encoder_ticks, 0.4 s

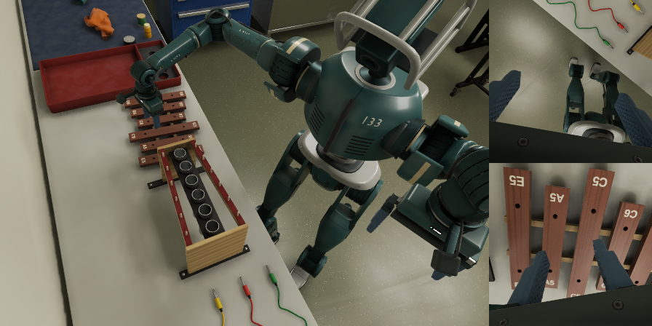R joints 112 102 -124 96 -96 79 4, 299 -577 130, -1 0 -100, -15 -99 0, 52. L joints 152 42 -122 89 -47 105 -140, 401 249 523, 0 0 -100, 0 -100 0, 110. Torso joints 435. Base. Camera 776 146 1029, -50 -32 -80, -65 76 10
3325,3207,635,3137,958,2942,2098,52,3778,2522,661,3061,1511,3244,457,110,435,0,0,2048

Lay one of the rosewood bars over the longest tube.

3155,3146,634,3014,1041,2767,2253,52,3778,2522,660,3062,1511,3243,457,110,435,0,0,2048
